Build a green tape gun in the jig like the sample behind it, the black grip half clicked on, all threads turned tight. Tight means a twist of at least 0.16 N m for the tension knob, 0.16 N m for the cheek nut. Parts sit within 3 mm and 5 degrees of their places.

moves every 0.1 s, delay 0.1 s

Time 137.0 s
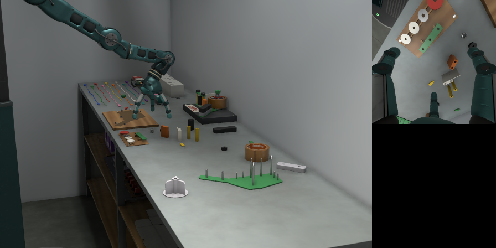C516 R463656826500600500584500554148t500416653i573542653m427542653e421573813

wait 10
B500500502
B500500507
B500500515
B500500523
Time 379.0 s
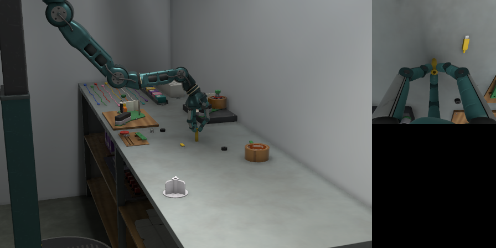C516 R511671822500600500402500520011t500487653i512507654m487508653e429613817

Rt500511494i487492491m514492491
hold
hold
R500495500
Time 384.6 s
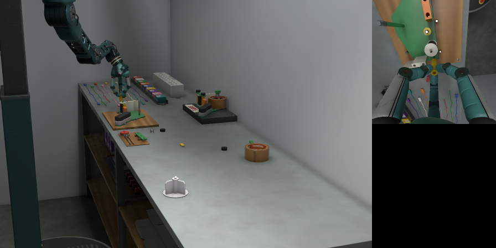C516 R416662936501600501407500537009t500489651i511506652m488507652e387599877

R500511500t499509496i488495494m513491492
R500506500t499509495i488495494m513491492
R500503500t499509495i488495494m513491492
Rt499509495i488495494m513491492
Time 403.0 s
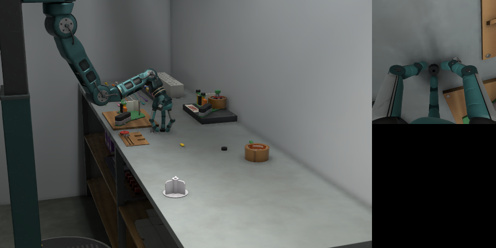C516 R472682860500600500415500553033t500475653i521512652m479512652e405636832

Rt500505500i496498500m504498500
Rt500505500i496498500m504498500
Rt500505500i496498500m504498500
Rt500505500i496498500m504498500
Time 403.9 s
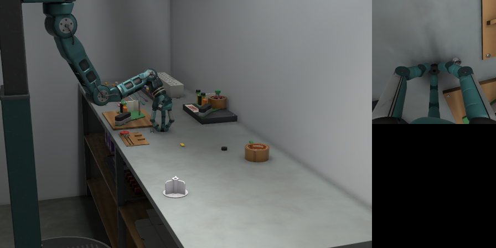C516 R472682860500600500415500553019t500483652i516509652m484509652e405636832

hold
R500494500
R500488500
R499482501500499500500
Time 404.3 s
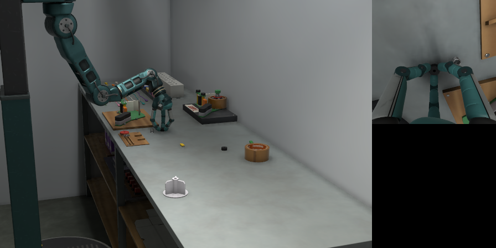C516 R472680860500600500415500553019t500483652i516509652m484509652e405636832

R497477504500497500500
R490469514500492500500
R482463526500485500500
R472465538500478500500
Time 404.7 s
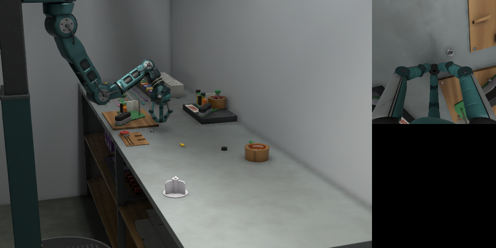C516 R468668866500600500410500543019t500483652i516509652m484509652e405635835

R466472546500473500500
R463480550500470500500
R462485552500469500500
R461489553500469501500
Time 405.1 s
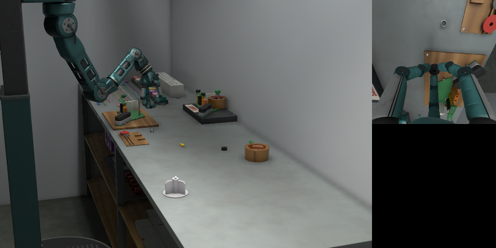C516 R453658886501600500400501502019t500483652i516509652m484509652e400634842

R461492554500469501500
R461494553500469500500
R461494553501468500500
R461494553501468500500
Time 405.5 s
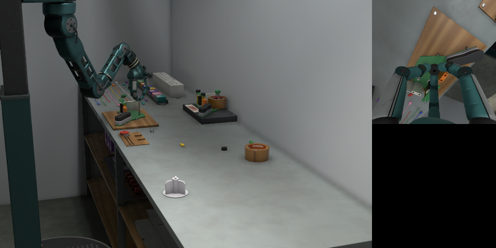C516 R436655908501600499409501458019t500483652i516509652m484509652e394631850

R461494553501469500500
R462496552500470500500
R465499549500472501500
R473504538501478501500
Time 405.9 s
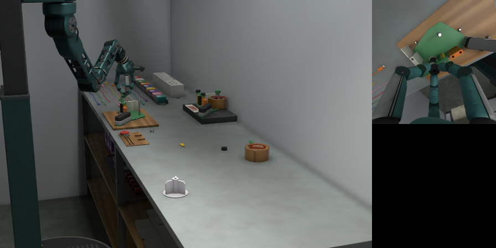C516 R420654930502600499436500423019t500483652i516509652m484509652e390626861

R483509524501486500500
R492510511501493500500
R497508503
R500505500
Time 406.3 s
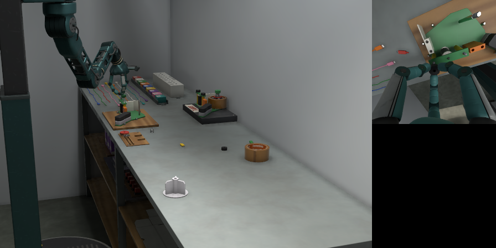C516 R415657936502600500447501415019t500483652i516509652m484509652e389625863

R501503500501500501500
R501502500
R501501499500500500500
hold
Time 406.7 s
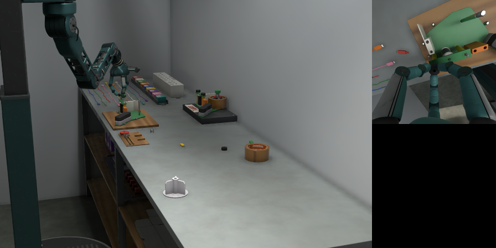C516 R415658936501600501447501415019t500483652i516509652m484509652e389625862

R500500500
hold
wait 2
R500501500500500499500
R500502500
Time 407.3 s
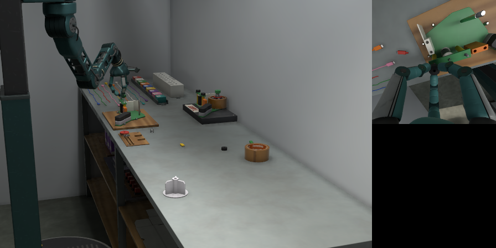C516 R415658937502600501447501415019t500483652i516509652m484509652e389625862

R500503500500500499500
R500503500500500499500
R500504500
R500505500
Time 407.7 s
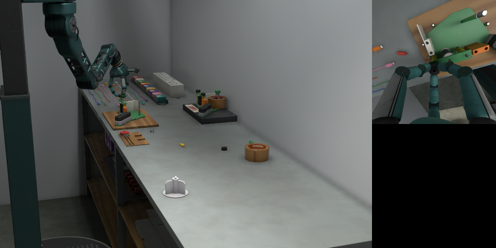C516 R415660937503600500448502415019t500483652i516509652m484509652e388625862

R500505500
R500505500
Rm512494494
hold
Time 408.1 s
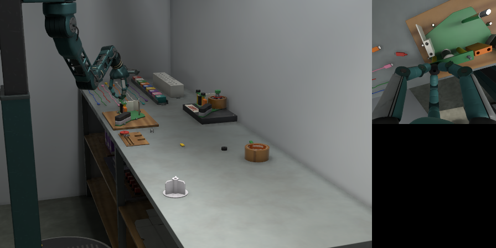C516 R415662937503600500447502415019t500484652i516509652m485509651e388626861

hold
R501499500500517502500
R501499500500536503500
R501499500500549502500
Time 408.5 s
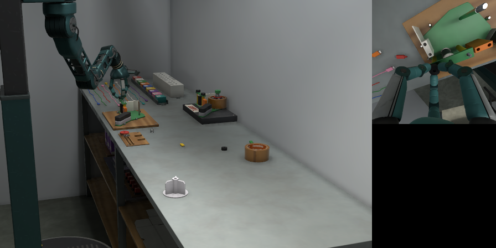C516 R416661937500600500429500430019t500484652i516509652m484509652e388624863

R501499500500555501500
R501499500500558500500
R500499499500559499500
R500499499500559499500
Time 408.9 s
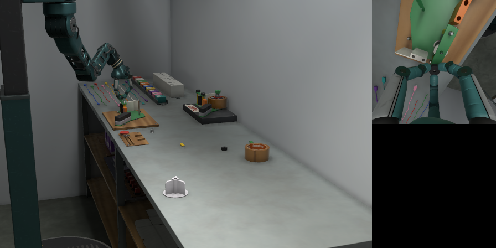C516 R416662936500600500400500504019t500484652i516509652m484509652e386615873

R500499499500557500500
R501499500500546500500i486492492m512494494
R500499501500534500500
R500500502500526500500
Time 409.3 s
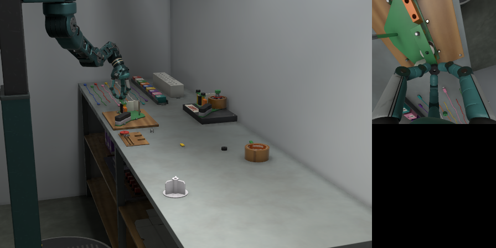C516 R416662936500600500425500566019t500483652i516509652m484509652e389600883

R500500501500522500500
R500500500500513500500
hold
hold
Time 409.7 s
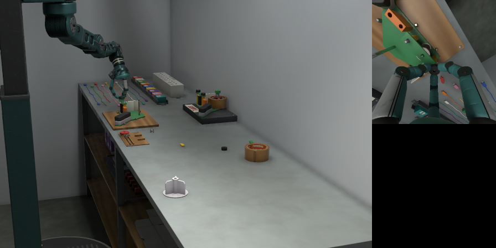C516 R416662936500600500440500580019t500483652i516509652m484509652e391589888

R499499497t500509496i488493493m511495495
R499498495500497500500t500504498i494497497m505498498
R500499497500483500500t500499500i500500501m500500499
R500499500500466500500i501500500m499500500
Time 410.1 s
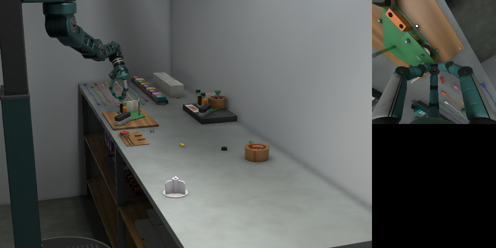C516 R416661936500600500432500573021t500483652i517510652m483510652e390597884

R500500501500451500500t500498500i501501500m499501500
R501500501500444500500t500498500i501501499m498501500
R501500501500441500500
R500500501500440500500m500500499
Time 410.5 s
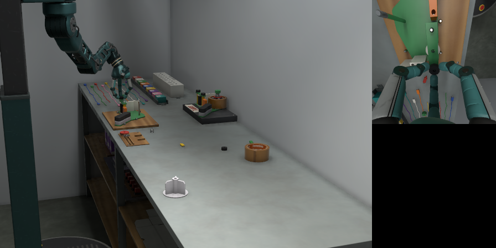C516 R416661936499600500400499507025t500480652i518511652m482511652e387614874

R500500500500439500500t500498500m501500500
R499500500501441500500
R500500499501445500500t500499500
R500500499501452499500
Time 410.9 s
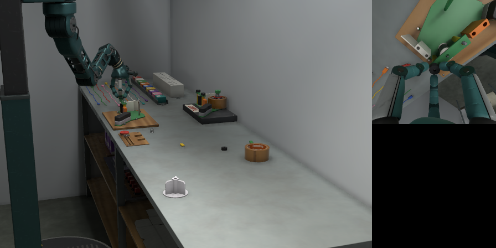C516 R416661936499600500429499430026t500478652i519511652m482510652e388624864

R500500499501470499500m499500500
R500501500500488500500
R500500500
hold
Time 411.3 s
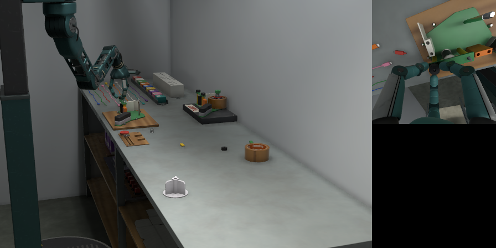C516 R416661936500600500451500413027t500478652i519511652m482511652e389625861

Rt500503500i498499501m501499501
R500501499t500505500i497498501m503498501
Rt500505500i496498500
Rt500503500i500500499m505497500
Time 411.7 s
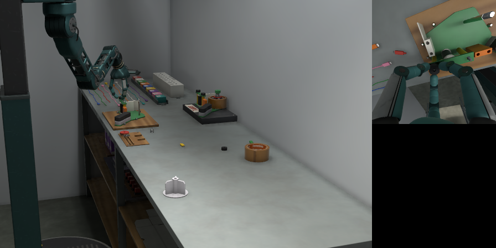C516 R416661936500600500450500413022t500482653i517510653m483510653e389626861

R500500500500503500500t500502499i497498499m502499499
R500500500500517500500t500505498i493496497m506497497
R501500500500534500500t500507496i489494495m508495495
R501500500500547500500t500507497i491495496
